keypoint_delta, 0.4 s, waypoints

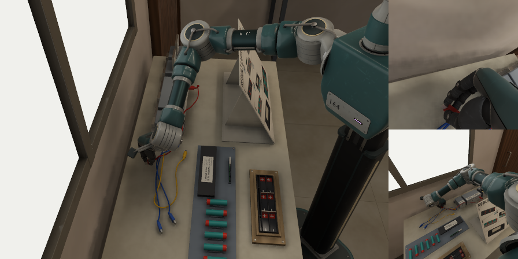R -144 961 806, -1 100 -1, -55 0 83, 3, tips 14 37 124, 23 55 125, 5 55 125, -10 42 57, -22 41 51. Base. Camera 1012, 0 71 70, 100 -1 0

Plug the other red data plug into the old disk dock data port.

R599464583466497488484498486t503520492i498489496m500491495r500500500l500500500 B500500500
